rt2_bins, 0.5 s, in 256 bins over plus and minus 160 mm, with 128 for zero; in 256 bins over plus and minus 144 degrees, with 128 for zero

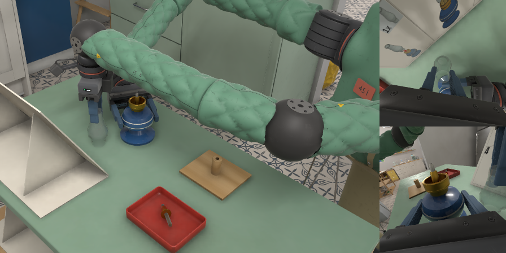R 673 -363 56, 23 96 -17, 97 -24 0, 88. L 779 -392 96, 0 0 -100, -64 -77 0, 31. Camera 1161 485 761, -50 -63 -59, -81 58 6

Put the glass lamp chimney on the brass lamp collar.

0 128 128 128 128 128 128 83 128 128 169 129 128 128 208
